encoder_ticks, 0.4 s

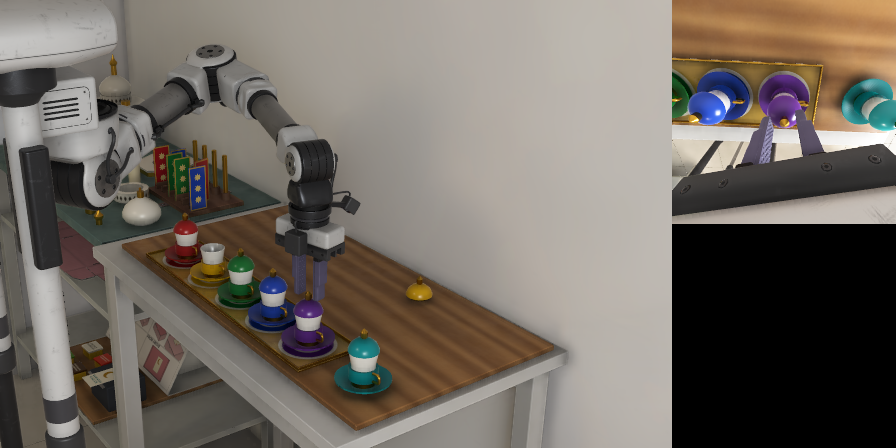R joints -29 106 93 130 79 78 65, 532 -217 879, -1 1 -100, 26 -97 -1, 30. Torso joints 598. Base. Camera -272 -1380 1555, 55 75 -37, 81 -59 1
1722,3253,3109,3531,2951,2931,2786,30,598,0,0,2048

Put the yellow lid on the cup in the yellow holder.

1699,3265,3068,3450,2903,2974,2883,30,597,0,0,2048
